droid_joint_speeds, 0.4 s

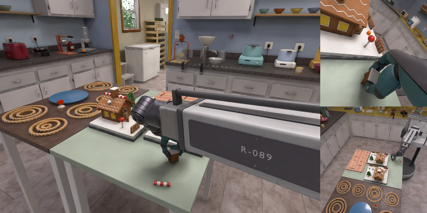R joints -1 80 46 -34 -95 113, 542 -96 20, 0 -1 -100, -35 -94 1, 28, tips 15 25 122, 24 67 123, 6 68 122, -8 29 71, -16 30 61. Torso joints 687. Base. Camera 186 314 452, 66 -63 -41, -68 -73 1

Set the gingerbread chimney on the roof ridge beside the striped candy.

[0.03, 0.19, -0.006, -0.03, -0.10, -0.18, 0.86, 0.000, 0.000, 0.000, 0.000, 0.000, 0.000, 0.000, 0.000, 0.000, 0.000, -0.002, -0.008, -0.002, 0.001, -0.003, 0.000, 0.000, 0.000, 0.000]
